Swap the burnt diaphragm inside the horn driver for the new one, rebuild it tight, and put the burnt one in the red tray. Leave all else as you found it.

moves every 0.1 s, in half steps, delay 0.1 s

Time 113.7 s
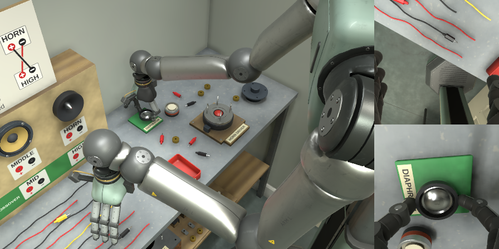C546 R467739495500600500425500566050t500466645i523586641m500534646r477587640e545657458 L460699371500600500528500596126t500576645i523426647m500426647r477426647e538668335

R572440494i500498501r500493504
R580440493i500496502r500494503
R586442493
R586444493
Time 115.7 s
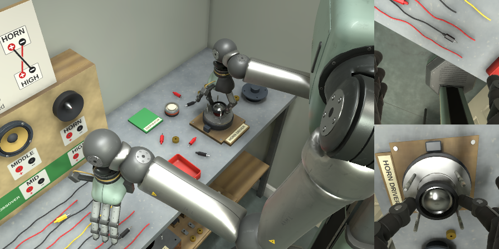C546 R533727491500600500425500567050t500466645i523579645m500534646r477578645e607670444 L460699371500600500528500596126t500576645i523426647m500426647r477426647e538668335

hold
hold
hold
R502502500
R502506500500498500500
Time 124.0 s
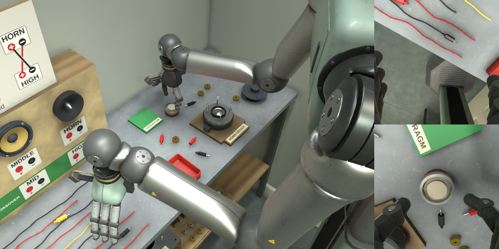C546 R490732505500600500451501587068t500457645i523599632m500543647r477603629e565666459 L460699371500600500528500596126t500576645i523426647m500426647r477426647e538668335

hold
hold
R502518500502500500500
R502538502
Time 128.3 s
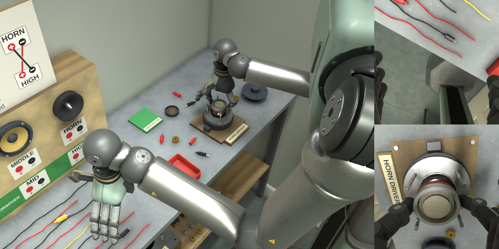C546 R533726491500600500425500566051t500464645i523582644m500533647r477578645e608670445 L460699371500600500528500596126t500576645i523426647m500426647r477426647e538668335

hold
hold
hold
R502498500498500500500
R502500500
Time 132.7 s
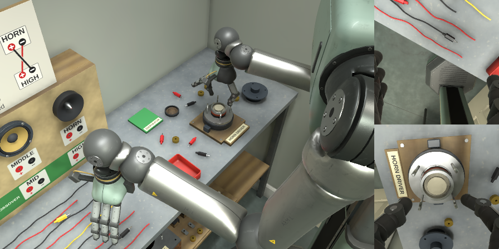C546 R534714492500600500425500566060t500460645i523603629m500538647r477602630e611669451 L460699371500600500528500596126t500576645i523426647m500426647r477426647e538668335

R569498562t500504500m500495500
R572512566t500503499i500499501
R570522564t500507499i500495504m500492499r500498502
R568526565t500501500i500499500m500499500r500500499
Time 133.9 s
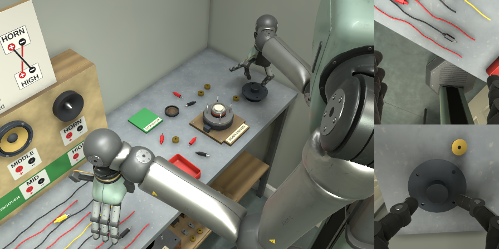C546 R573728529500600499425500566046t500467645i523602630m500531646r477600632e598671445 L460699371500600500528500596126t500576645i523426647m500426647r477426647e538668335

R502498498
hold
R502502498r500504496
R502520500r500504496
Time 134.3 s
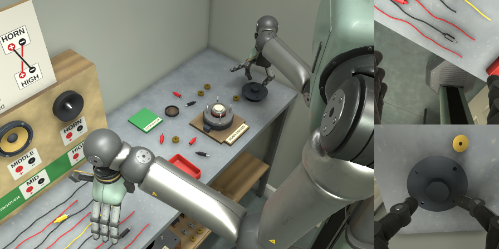C546 R573728529500600500425500566046t500467645i523602630m500531646r477599632e598671445 L460699371500600500528500596126t500576645i523426647m500426647r477426647e538668335

R502536500
R500538500500502502500
R500530498
R502514498502500500500
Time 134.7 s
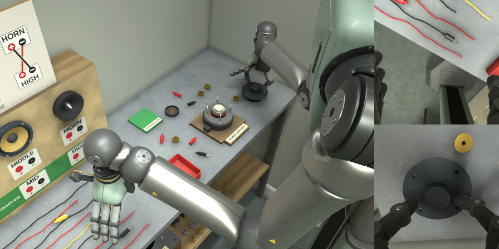C546 R573734529500600500425500566046t500467645i523602630m500531646r477599632e594671444 L460699371500600500528500596126t500576645i523426647m500426647r477426647e538668335

hold
R502498498
Rt500502500m500498500r500504497
Rt500505500m500495500
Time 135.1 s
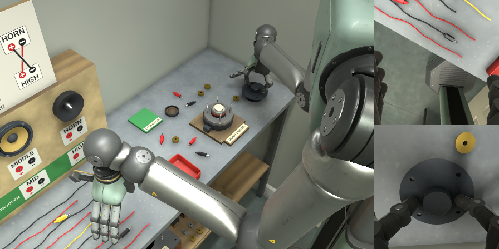C546 R573736529500600500425500566046t500467645i523602630m500531646r477599632e593671444 L460699371500600500528500596126t500576645i523426647m500426647r477426647e538668335

Rt500509500m500492500
Rt500501500m500499500
Rt500507499i500499501m500490498r500499501
Rt500514496i500496503m500479493r500495504
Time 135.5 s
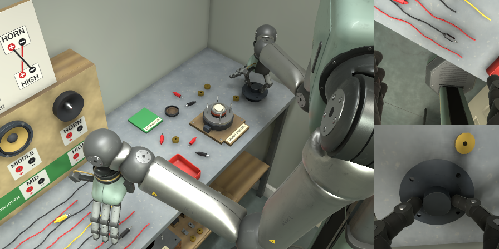C546 R573736529500600500425500566035t500472645i523602630m500526646r477602629e593671443 L460699371500600500528500596126t500576645i523426647m500426647r477426647e538668335

Rt500522492i500493506m500468487r500494505
Ri500493506r500494505
Rt500521493i500494505m500471488r500494505
Ri500493505r500494505
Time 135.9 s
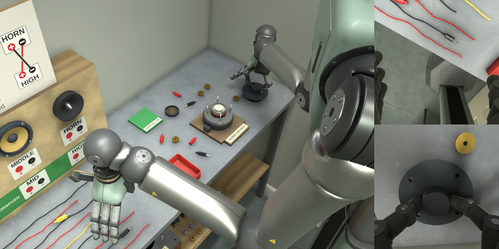C546 R573736529500600500425500566029t500475644i523597634m500522645r477597634e593671443 L460699371500600500528500596126t500576645i523426647m500426647r477426647e538668335

Rt500517494i500494504m500475490r500493505
Rt500511497i500495503m500484495r500494504
Rt500508498i500496503m500487496
Ri500495503r500497502
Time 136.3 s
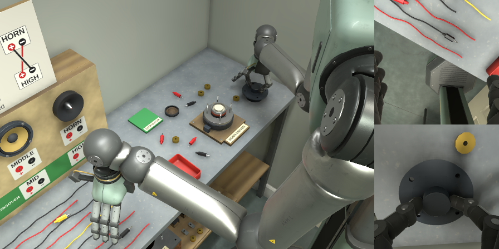C546 R573736529500600500425500566030t500475644i523589640m500523646r477590639e593671443 L460699371500600500528500596126t500576645i523426647m500426647r477426647e538668335

Rt500509498r500496502
Ri500499500
Ri500499500r500498501
Ri500498501r500497501
Ri500496502r500496502
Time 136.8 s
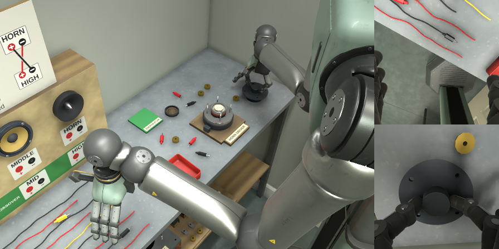C546 R573736529500600500425500566031t500474645i523585642m500523646r477585642e593671444 L460699371500600500528500596126t500576645i523426647m500426647r477426647e538668335

hold
Ri500497501r500496502
hold
R502494498i500497501
R500474498
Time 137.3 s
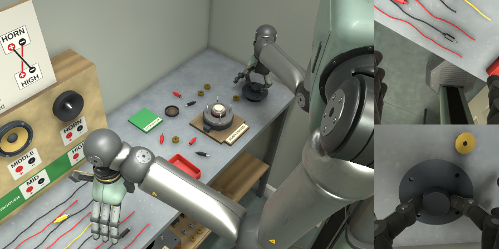C546 R573736529500600500425500566031t500474645i523580644m500523646r477580645e593671444 L460699371500600500528500596126t500576645i523426647m500426647r477426647e538668335

R496452494
R487432483
R473422470t500511497m500485496r500499500e555496513
R460422457t500513496m500482494e558492517
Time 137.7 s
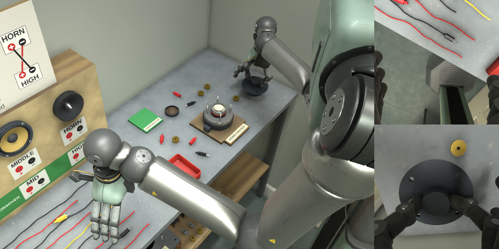C546 R570725527500600501425499567031t500474645i523579645m500523646r477579645e599671444 L460699371500600500528500596126t500576645i523426647m500426647r477426647e538668335

R449430448t500515495m500479492r500499500e550492516
R443440441t500517494m500475490
R438450437t500519493m500472488
R434456435t500521492m500470486
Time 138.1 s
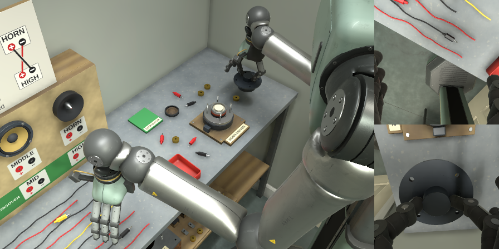C546 R559711515500600501425499567030t500475644i523579645m500523646r477578645e611669447 L460699371500600500528500596126t500576645i523426647m500426647r477426647e538668335

R434464435m500470487
R432472433i500499501
R432478431
R432490433
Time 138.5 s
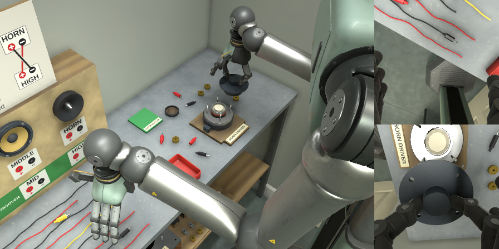C546 R544704501500600501425500567029t500475644i523578645m500523646r477578645e614668452 L460699371500600500528500596126t500576645i523426647m500426647r477426647e538668335

R441506441
R465526465
R489540489
R502542498
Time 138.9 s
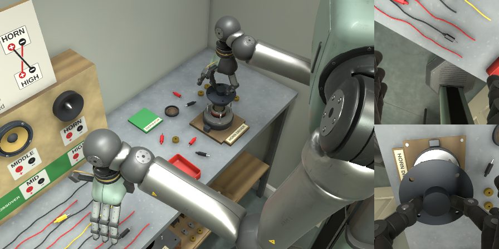C546 R533707491500600501425500566029t500475644i523578646m500523646r477578645e611669455 L460699371500600500528500596126t500576645i523426647m500426647r477426647e538668335

R504534500500500500500
R502518500
hold
hold
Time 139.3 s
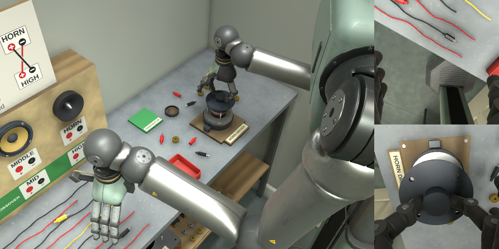C546 R533714491500600500425500567029t500475644i523578646m500523646r477578645e611669451 L460699371500600500528500596126t500576645i523426647m500426647r477426647e538668335

hold
R502498500
R500500500
R500502498
R502506498
R502508498
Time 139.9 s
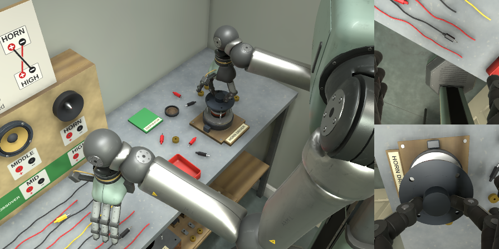C546 R533714491500600500425500567029t500475644i523578646m500523646r477578645e610669451 L460699371500600500528500596126t500576645i523426647m500426647r477426647e538668335

R502508500
R502508500
R502508498
R502506498
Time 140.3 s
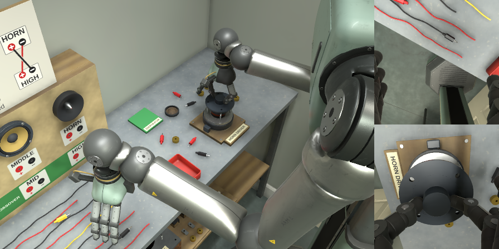C546 R533717491500600500425500566029t500475644i523578646m500523646r477578645e610670450 L460699371500600500528500596126t500576645i523426647m500426647r477426647e538668335

R502506498
R502508500
R502508500
R500508500
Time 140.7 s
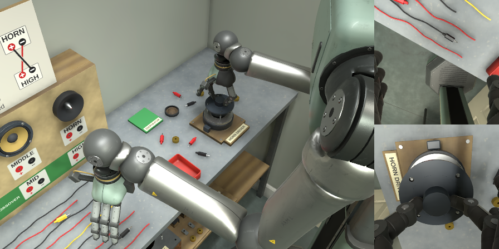C546 R533719491500600500425500566029t500475644i523578646m500523646r477578645e610670448 L460699371500600500528500596126t500576645i523426647m500426647r477426647e538668335

R500508498
R502506498
R502508500
R502508500
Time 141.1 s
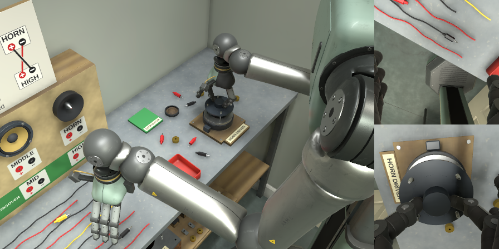C546 R533721491500600500425500567029t500475644i523578646m500523646r477578645e609670447 L460699371500600500528500596126t500576645i523426647m500426647r477426647e538668335

R502506498
R502506498
R502498500
R502496500
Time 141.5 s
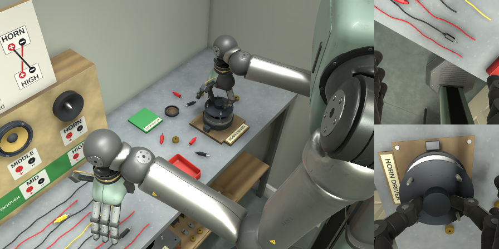C546 R533722491500600501425499567029t500476644i523578646m500523646r477578645e609670446 L460699370500600500528500596126t500576645i523426647m500426647r477426647e538668335

hold
hold
hold
hold
R502500498498500500500t500510497m500484495
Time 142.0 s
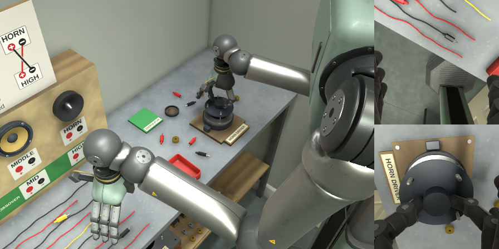C546 R533722491500600500425500566029t500476644i523578646m500523646r477578645e609670447 L460699371500600500528500596126t500576645i523426647m500426647r477426647e538668335

Rt500501500m500499500
Rt500499500m500501500
hold
Rt500499500
R502498500m500500499
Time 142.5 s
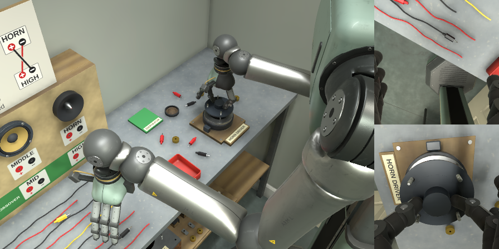C546 R533722491500600500425500566034t500473645i523578646m500525646r477578645e608670446 L460699371500600500528500596126t500576645i523426647m500426647r477426647e538668335

Rt500495500i500502499m500504500r500502499
Rt500493500i500513493m500507500r500512494
Rt500493500i500514492r500514492
Rt500496500i500514492r500514492
Ri500512492r500513491
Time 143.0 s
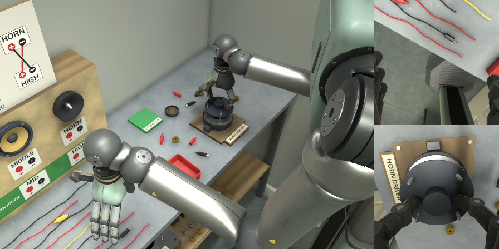C546 R533722491500600500425500566045t500468645i523589640m500531646r477588640e608670446 L460699371500600500528500596126t500576645i523426647m500426647r477426647e538668335

Ri500511492r500510492
Ri500506495r500509493
Ri500504496
Ri500503497
